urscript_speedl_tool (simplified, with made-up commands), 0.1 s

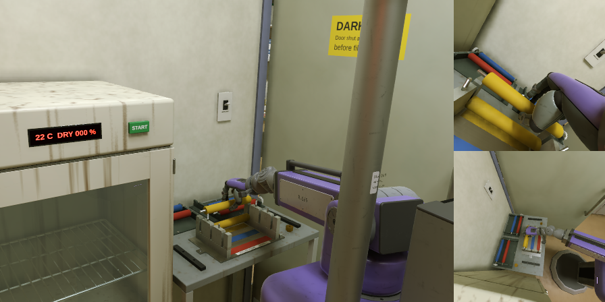R 29 543 1286, -26 92 30, -58 -40 71, 22, tips 15 25 122, 23 63 123, 6 62 122, -8 29 65, -17 31 57. Base. Camera 652, 1 26 96, 100 -5 0

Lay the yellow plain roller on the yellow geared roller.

speedl(in_tool([0.002, -0.020, 0.044, 0.03, -0.05, -0.02]), a=5)
rq_move(236)
set_thumb([0.000, 0.000, 0.000])
set_index([0.000, 0.000, 0.000])
set_middle([0.000, 0.000, 0.000])
set_ring([0.000, 0.000, 0.000])
set_little([0.000, 0.000, 0.000])
set_base([0.000, 0.000, 0.00])
